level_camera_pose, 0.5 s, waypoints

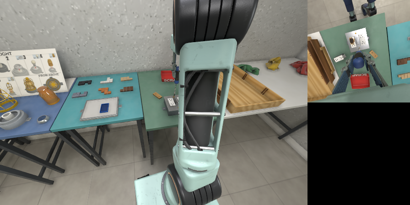R 133 320 538, 2 100 -3, -98 1 -19, 31. Base. Camera 549, 0 71 70, 100 0 0
R533580385502600497402501481031 B500500500

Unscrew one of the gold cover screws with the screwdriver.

R533583385502600497402501481023
